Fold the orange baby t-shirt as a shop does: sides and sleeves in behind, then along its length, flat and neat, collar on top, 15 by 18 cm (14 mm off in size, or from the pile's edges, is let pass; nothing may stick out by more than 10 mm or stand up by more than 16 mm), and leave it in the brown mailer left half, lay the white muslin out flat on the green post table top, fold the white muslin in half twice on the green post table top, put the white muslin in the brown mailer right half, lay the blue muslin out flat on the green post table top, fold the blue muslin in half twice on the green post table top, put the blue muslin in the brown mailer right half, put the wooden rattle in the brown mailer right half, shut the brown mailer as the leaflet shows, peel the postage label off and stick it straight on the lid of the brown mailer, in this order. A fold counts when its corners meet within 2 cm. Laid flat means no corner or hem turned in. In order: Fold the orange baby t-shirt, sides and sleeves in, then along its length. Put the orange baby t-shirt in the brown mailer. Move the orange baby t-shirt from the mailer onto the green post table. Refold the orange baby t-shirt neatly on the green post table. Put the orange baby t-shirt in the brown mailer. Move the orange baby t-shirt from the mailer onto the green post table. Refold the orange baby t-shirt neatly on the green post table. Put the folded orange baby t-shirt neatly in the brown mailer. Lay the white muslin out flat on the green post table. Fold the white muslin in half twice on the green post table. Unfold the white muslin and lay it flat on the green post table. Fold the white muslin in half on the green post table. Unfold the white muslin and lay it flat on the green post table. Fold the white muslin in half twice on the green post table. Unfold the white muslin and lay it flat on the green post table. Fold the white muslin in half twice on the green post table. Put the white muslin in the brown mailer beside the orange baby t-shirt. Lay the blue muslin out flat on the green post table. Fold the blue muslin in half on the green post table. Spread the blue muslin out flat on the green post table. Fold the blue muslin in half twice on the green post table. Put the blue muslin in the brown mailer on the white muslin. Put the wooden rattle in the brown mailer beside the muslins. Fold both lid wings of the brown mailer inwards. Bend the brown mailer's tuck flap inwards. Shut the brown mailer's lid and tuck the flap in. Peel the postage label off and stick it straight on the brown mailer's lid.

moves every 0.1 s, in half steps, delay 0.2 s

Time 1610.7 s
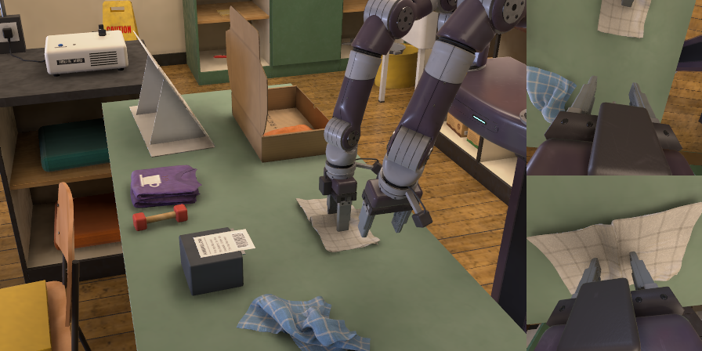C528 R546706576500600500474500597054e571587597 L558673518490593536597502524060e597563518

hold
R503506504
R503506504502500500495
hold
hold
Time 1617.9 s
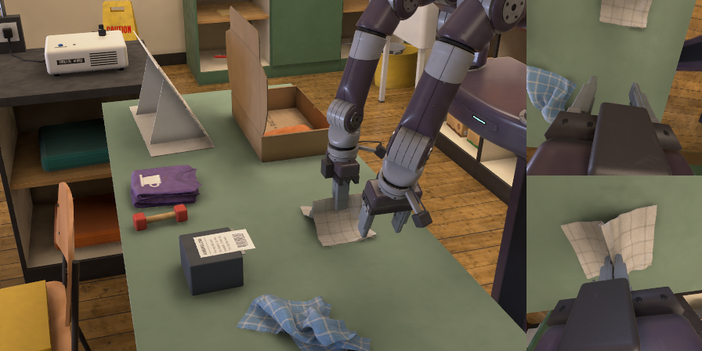C528 R546695577499600500474500597006e574577599 L558673518490593536597502524060e597563518

R502476502
R502472502
R500470502
R501468504
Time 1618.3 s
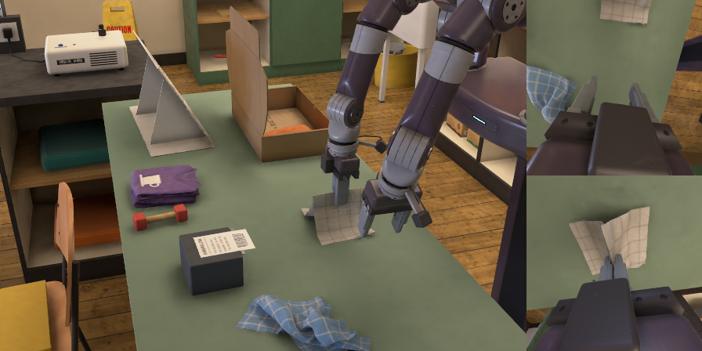C528 R546690576499600500474500597006e575573600 L558673518490593536597502524060e597563518

R501466508
R502468512
R503470514
R501478518
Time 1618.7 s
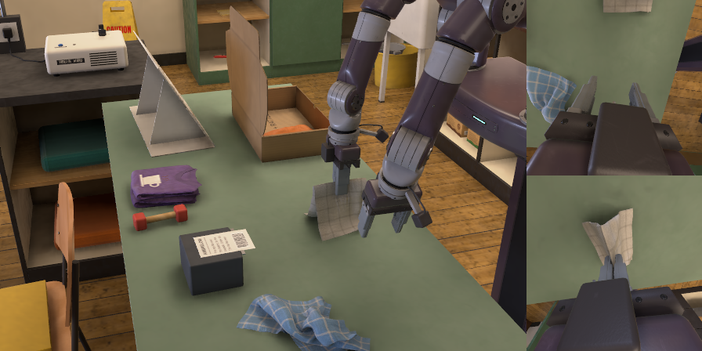C528 R546683577499600500474500597006e577567602 L558673518490593536597502524060e597563518

R500486520
R499492527
R498492531
R498494531
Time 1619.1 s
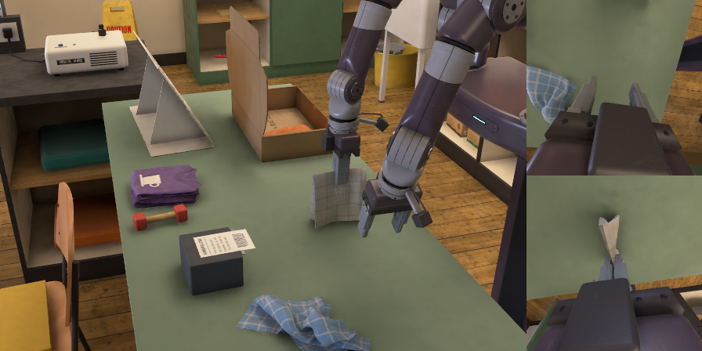C528 R546679581499600500474500597006e577564605 L558673518490593536597502524060e597563518

R497496529
R499496525
R499496518
hold
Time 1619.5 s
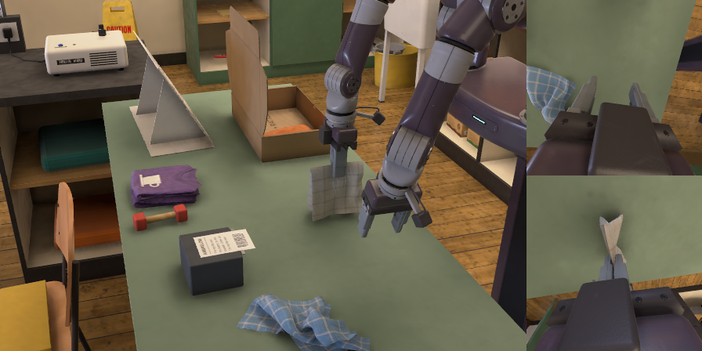C528 R545679587499600500474500597006e576562609 L558673518490593536597502524060e597563518

hold
hold
hold
hold
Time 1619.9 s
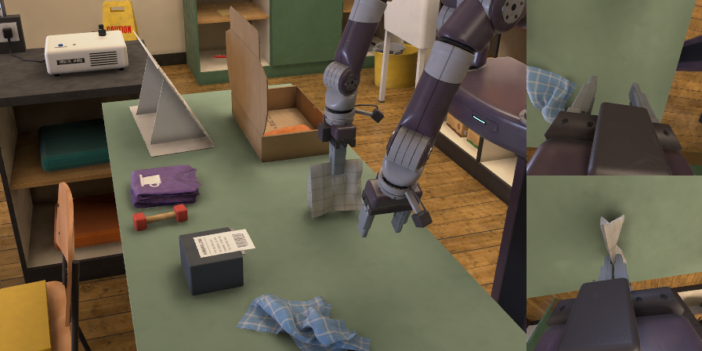C528 R545678589499600500474500597006e576562609 L558673518490593536597502524060e597563518

hold
hold
hold
hold
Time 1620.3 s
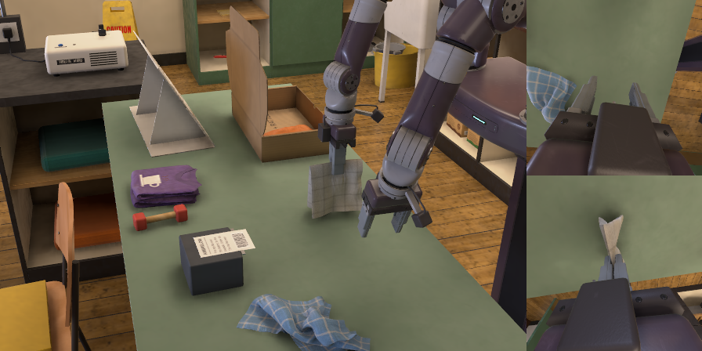C528 R545678589499600500474500597006e576562609 L558673518490593536597502524060e597563518

hold
hold
hold
R501504504
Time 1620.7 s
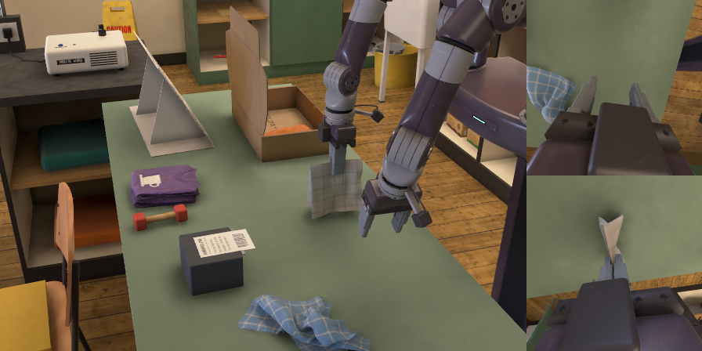C528 R545678589499600500474500597006e576562609 L558673518490593536597502524060e597563518

R501512506
R501516508
R500518510
R499520516
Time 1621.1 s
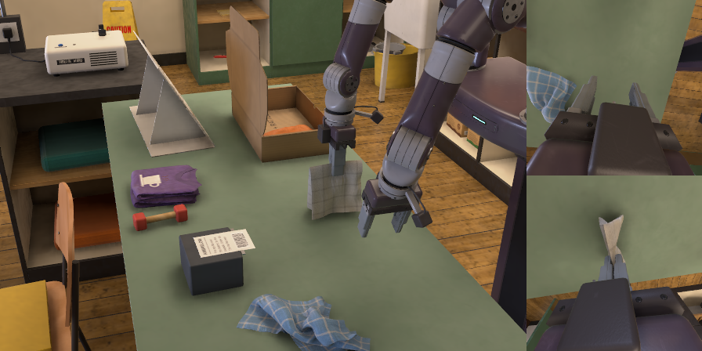C528 R545680589499600500474500597006e575564609 L558673518490593536597502524060e597563518

R498520521
R496520523
R495518525
R495516525
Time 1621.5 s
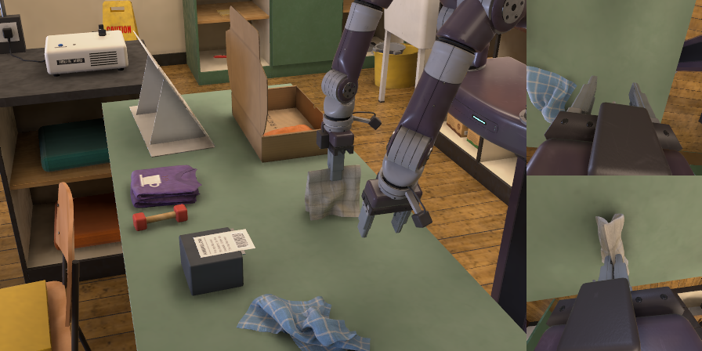C528 R544685593499600500474500597006e573567610 L558673518490593536597502524060e597563518

R497518525500500500500
R497518525
R494516523
R494516523
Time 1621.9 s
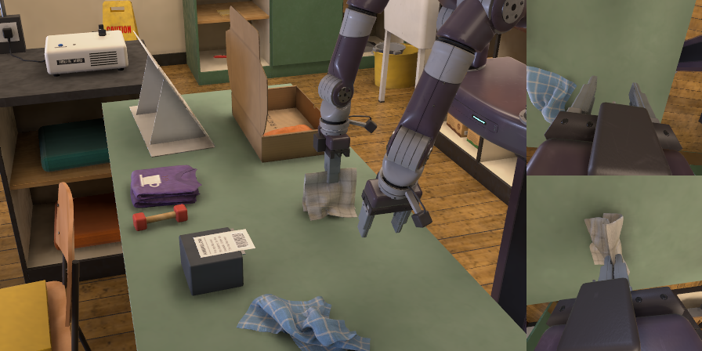C528 R543689598499600500474500597006e570570613 L558673518490593536597502524060e597563518

R496518523
R496518523
R494518523
R496520523
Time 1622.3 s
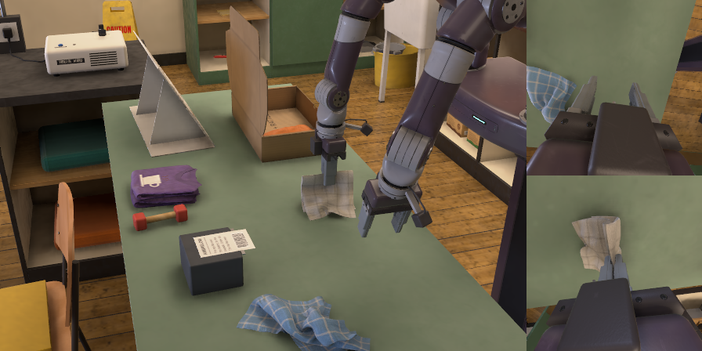C528 R541694603499600500474500597006e567573616 L558673518490593536597502524060e597563518

R496518523
R494516523
R496518523
R497518525
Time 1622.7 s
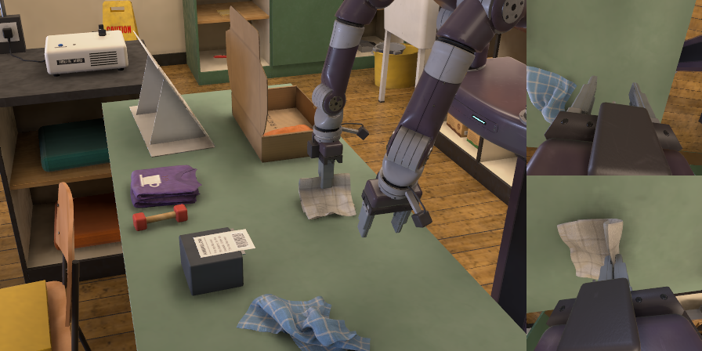C528 R540698608499600500474500597006e564577618 L558673518490593536597502524060e597563518

R495518525
R494514523
R496508521
R497506519
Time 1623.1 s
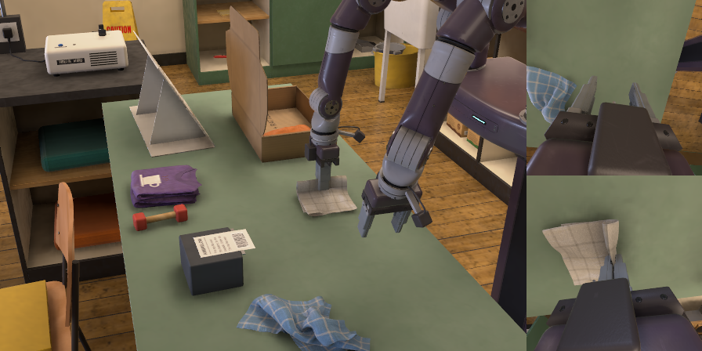C528 R538703613499600500474500597006e562580622 L558673518490593536597502524060e597563518

R499504514
hold
hold
hold
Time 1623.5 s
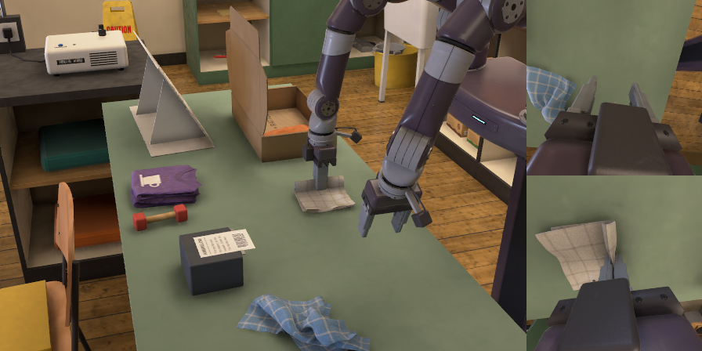C528 R538704616499600500474500597006e561581623 L558673518490593535597502524060e597563518

hold
R502492502
R504484499
R506476497
R506472497
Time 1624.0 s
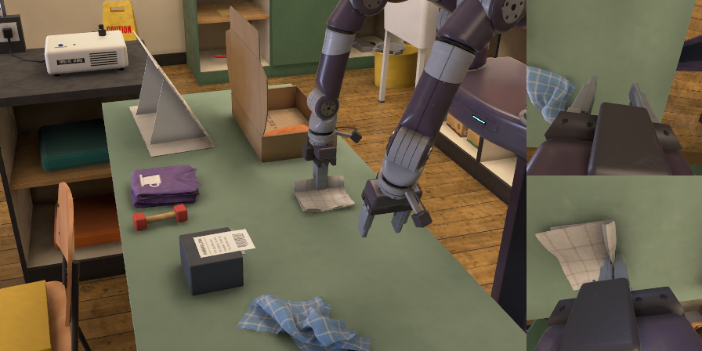C528 R538703616499600500474499597006e562580623 L558673518490593536597502524060e597563518

R504468497
R502464500
R502462502
R502462502
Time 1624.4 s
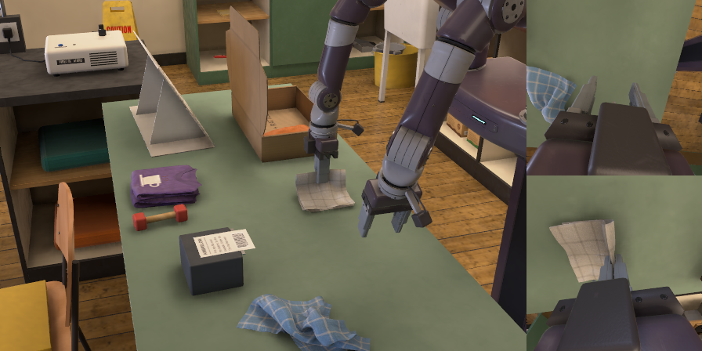C528 R538697616499600500474499597006e564573624 L558673518490593536597502524060e597563518

R500462502
R501462504
R501464506
R500466508
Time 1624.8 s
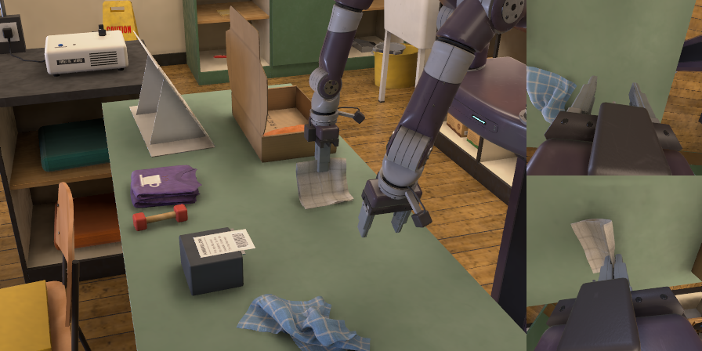C528 R538688616499600500474499597006e567566625 L558673518490593536597502524060e597563518

R498468513
R497472515
R498478513
R500484510
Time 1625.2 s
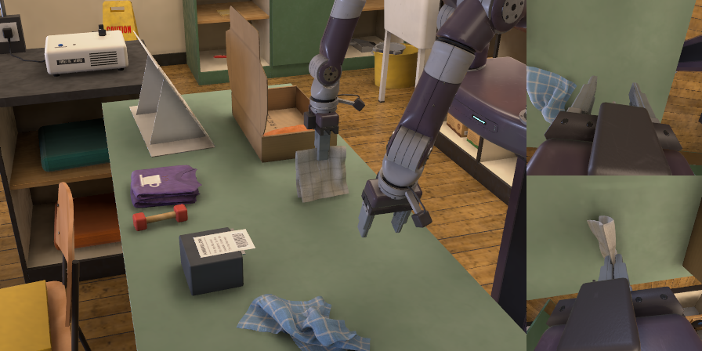C528 R538681618499600500474499597006e570561627 L558673518490593536597502524060e597563518

R501492506
hold
hold
hold
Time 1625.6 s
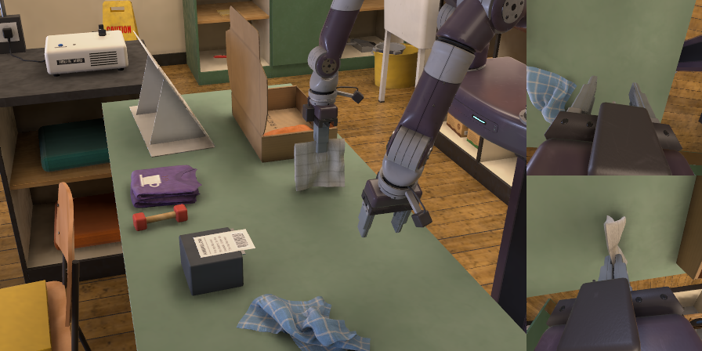C528 R538678619499600500474499597006e570560628 L558673518490593536597502524060e597563518

R502498502
hold
hold
hold
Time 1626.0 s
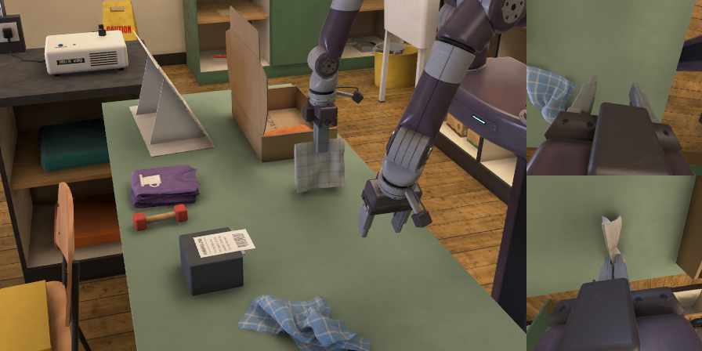C528 R538678619499600500474499597006e570560628 L558673518490593535597502524060e597563518

hold
hold
hold
hold
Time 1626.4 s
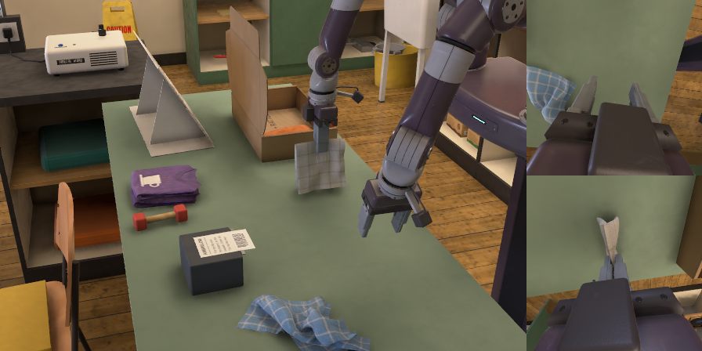C528 R538678619499600500474499597006e570560628 L558673518490593535597502524060e597563518

hold
hold
hold
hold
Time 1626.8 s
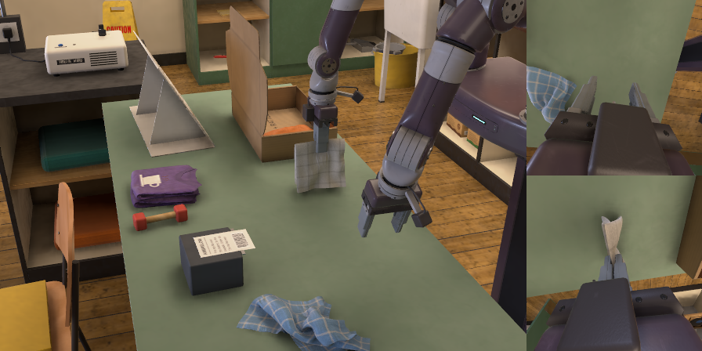C528 R538678619499600500474499597006e570560628 L558673518490593535597502524060e597563518

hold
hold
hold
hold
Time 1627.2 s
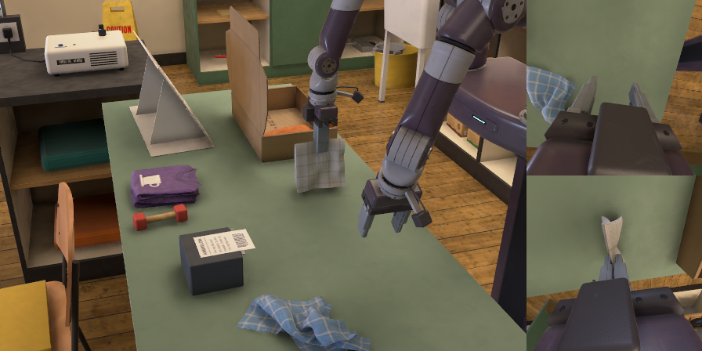C528 R538678619499600500474499597006e570560628 L558673518490593535597502524060e597563518

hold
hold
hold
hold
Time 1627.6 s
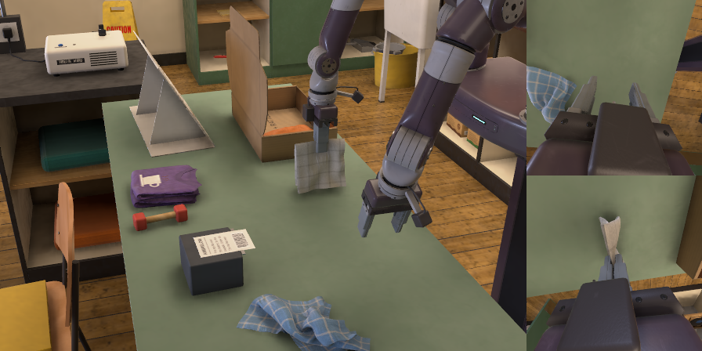C528 R538678619499600500474499597006e570560628 L558673518490593535597502524060e597563518

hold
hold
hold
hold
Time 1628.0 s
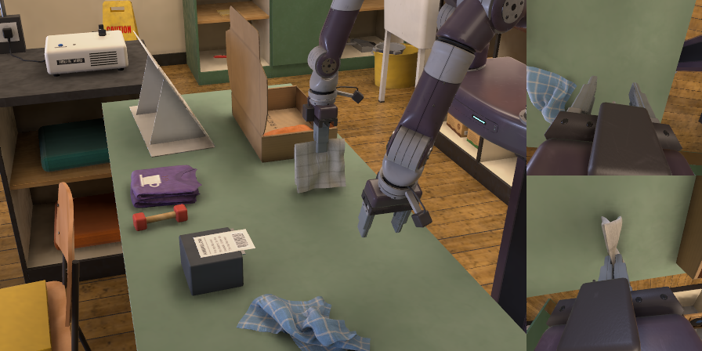C528 R538678619499600500474499597006e570560628 L558673518490593535597502524060e597563518

R502502498
R503508493
R504514491
R506516487
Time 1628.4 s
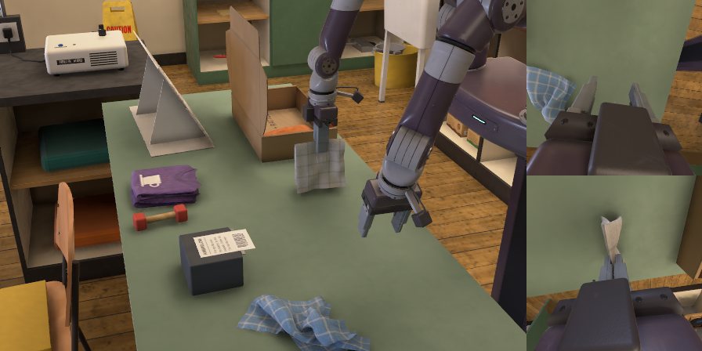C528 R538679619499600500474499597006e570561627 L558673518490593535597502524060e597563518

R505518483
R506518480
R508518478
R508518478
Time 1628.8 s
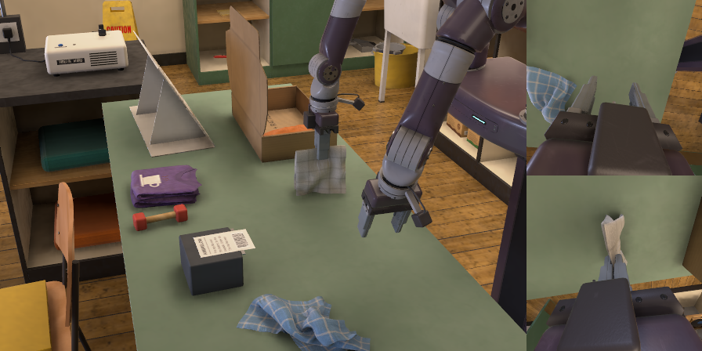C528 R538683615499600501474499597006e569564624 L558673518490593535597502524060e597563518

R508518478
R508518478
R508518480
R508518478
